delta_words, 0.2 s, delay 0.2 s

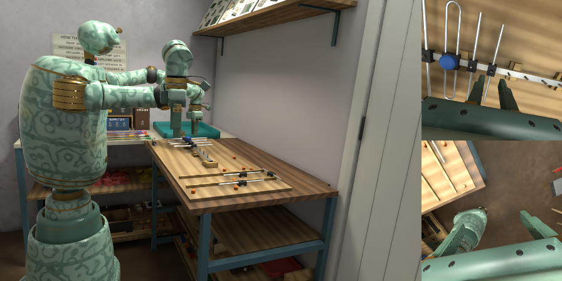R -97 169 843, 0 100 0, 20 0 -98, 110. L -70 315 1512, 1 100 0, 38 -1 -93, 28. Base. Camera 440, 1 23 97, 100 -6 0

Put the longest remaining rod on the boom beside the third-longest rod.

R right 0 L up 3 tipaway 0 B500500499
